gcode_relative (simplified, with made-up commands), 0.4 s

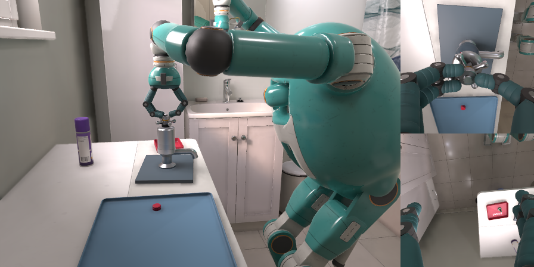R 274 -343 329, 0 0 -100, 0 100 0, 126, tips 0 -75 146, 12 74 147, -12 74 147. L 492 22 165, 1 -1 -100, -100 7 -1, 14, tips 0 18 129, 12 -12 131, -12 -15 130. Base. Camera 469 931 374, -8 -96 -28, -100 9 0

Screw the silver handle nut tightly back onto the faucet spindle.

T2 G91 G1 X-0.5 Y0.4 Z8.9 A-0.1 B-0.2 C-0.1 S0.0
T2 M100 (thumb) 0.0 4.9 2.8
T2 M100 (index) 0.0 -3.4 2.0
T2 M100 (middle) 0.0 -3.4 2.4
